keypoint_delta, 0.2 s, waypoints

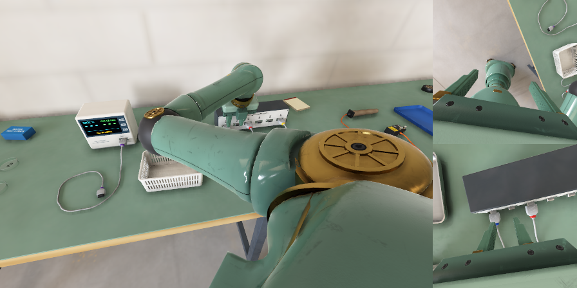R 67 422 602, -7 94 33, 98 0 20, 37. L -273 160 68, 0 100 0, 51 0 86, 110. Camera 492, 0 66 75, 100 0 0

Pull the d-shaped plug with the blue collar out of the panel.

R478499515507508470507508470 L500500500
